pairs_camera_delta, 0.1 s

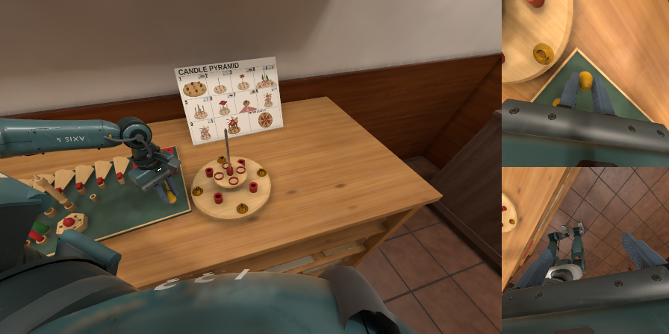R 402 -83 113, 0 70 72, 92 28 -27, 110. L -236 82 589, 14 77 63, -61 56 -55, 22. Base. Head 23 46. Camera 558, 0 -70 -72

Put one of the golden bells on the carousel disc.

R: position x=+0 y=+0 z=+0 | L: position x=+32 y=-45 z=-8 rotation rx=-0.2 ry=+0.1 rz=+0.1 grip=-5 | base forward=+0 left=+0 turn_left=+0.0 | head pan=-0.2 tilt=-0.1
